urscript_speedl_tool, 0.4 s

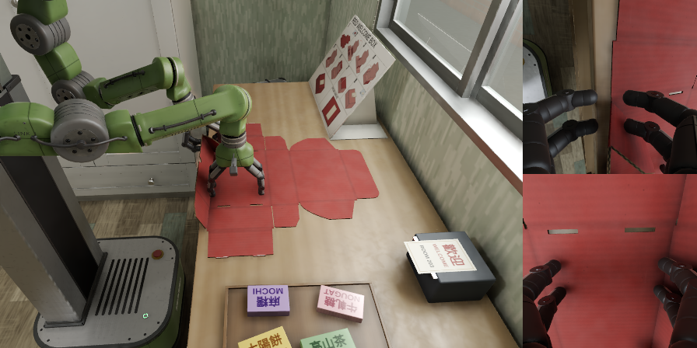R -66 630 687, 0 100 1, -100 0 -6, 111, tips 19 -64 146, 18 63 146, -18 63 146, -18 -64 146. L -158 622 867, 34 94 2, 94 -34 5, 25, tips 19 20 131, 18 -21 130, -18 -20 130, -18 24 132. Base. Camera 646, 0 65 76, 100 0 0

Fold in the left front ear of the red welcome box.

speedl(in_tool([0.001, 0.000, 0.000, 0.00, 0.00, 0.00]), a=5) # right
rq_move(38) # right
set_thumb([0.000, 0.000, 0.000]) # right
set_index([0.000, -0.001, 0.002]) # right
set_middle([0.000, 0.000, 0.000]) # right
set_ring([0.000, 0.000, 0.000]) # right
speedl(in_tool([-0.060, 0.017, -0.084, 0.21, 0.00, -0.01]), a=5) # left
rq_move(203) # left
set_thumb([0.000, 0.000, 0.000]) # left
set_index([0.000, 0.000, 0.000]) # left
set_middle([0.000, 0.000, 0.000]) # left
set_ring([0.000, -0.003, -0.001]) # left
set_base([0.000, 0.000, 0.000])
